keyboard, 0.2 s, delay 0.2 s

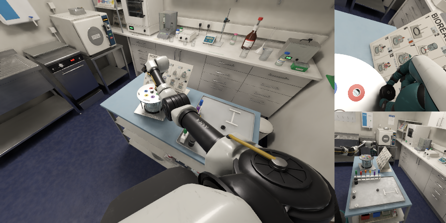R -80 503 695, 0 100 -1, -35 1 94, 12, tips 15 29 124, 16 67 125, 6 45 63, -10 43 56, -22 42 51. Base. Head -25 50. Camera 688, 0 77 64, 100 0 0

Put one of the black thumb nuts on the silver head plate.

> z3 thumb -11 4 0 index 11 -4 0 ring 0 0 1
